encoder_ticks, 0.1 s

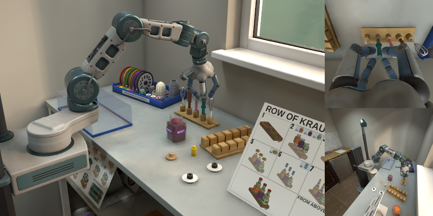R joints -19 36 34 77 -14 55 -51, 723 -46 134, 25 7 -97, 66 72 22, 30, tips 0 -24 158, 24 0 157, 0 24 157, -24 0 158. Torso joints 588. Base. Camera -302 -1128 701, 55 74 -39, 80 -60 -1
1832,2462,2440,2920,1885,2678,1464,30,0,-24,158,24,0,157,0,24,157,-24,0,158,588,0,0,2048

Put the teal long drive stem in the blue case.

1828,2466,2445,2935,1893,2658,1454,30,0,-24,158,25,0,157,0,24,157,-24,0,158,588,0,0,2048
